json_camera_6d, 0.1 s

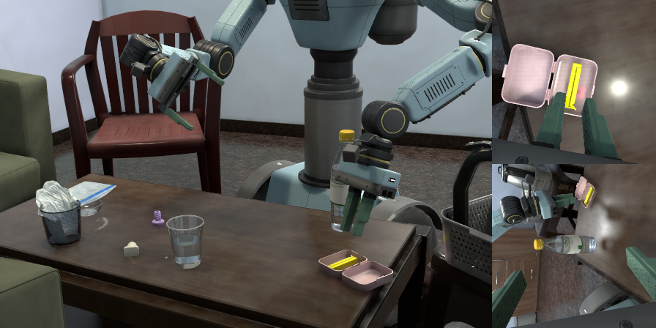R -95 -133 1328, 73 59 -35, -57 81 16, 110. L 197 117 1129, -28 96 8, -58 -23 78, 20. Camera 949, -3 -95 -30
{"right": {"position": [-0.095, -0.133, 1.328], "rotation": [-0.373, -0.080, -0.924, -0.571, 0.805, 0.161], "gripper": 0.110}, "left": {"position": [0.197, 0.117, 1.129], "rotation": [-0.769, -0.170, -0.616, -0.576, -0.231, 0.784], "gripper": 0.020}}

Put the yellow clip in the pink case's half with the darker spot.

{"right": {"position": [-0.095, -0.133, 1.328], "rotation": [-0.373, -0.080, -0.924, -0.571, 0.805, 0.161], "gripper": 0.110}, "left": {"position": [0.203, 0.081, 1.123], "rotation": [-0.769, -0.170, -0.616, -0.576, -0.231, 0.784], "gripper": 0.060}}
